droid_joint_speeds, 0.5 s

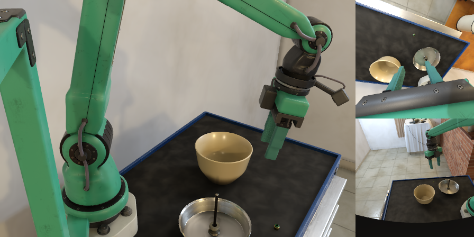R joints 7 8 109 73 -172, 349 -42 203, -19 2 -98, -26 -97 3, 53. Camera 72 -578 573, 15 87 -48, 99 -17 1

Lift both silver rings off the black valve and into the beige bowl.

[0.24, 0.30, 0.11, 0.08, 0.02, 0.56]
